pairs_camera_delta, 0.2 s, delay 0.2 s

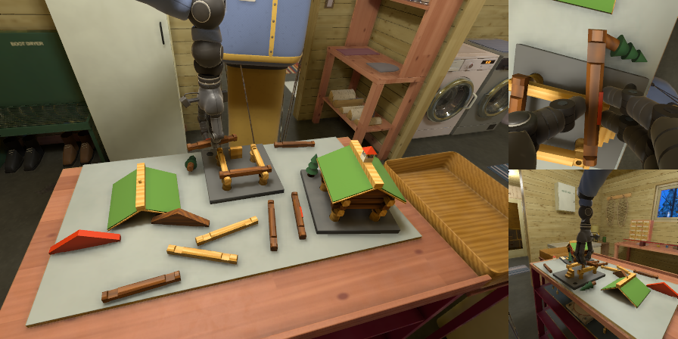R -132 -98 824, -6 76 65, -44 -61 66, 14, tips 0 -19 177, 15 18 178, -15 18 178. Base. Camera 617, 5 -76 -65

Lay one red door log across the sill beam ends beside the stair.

position x=+70 y=-9 z=+28 rotation rx=-0.5 ry=+8.4 rz=+7.0 grip=-14 thumb thumb_x=+0 thumb_y=+9 thumb_z=-3 index index_x=+0 index_y=-9 index_z=-3 middle middle_x=+0 middle_y=-8 middle_z=-3 | base forward=+0 left=+0 turn_left=+0.0
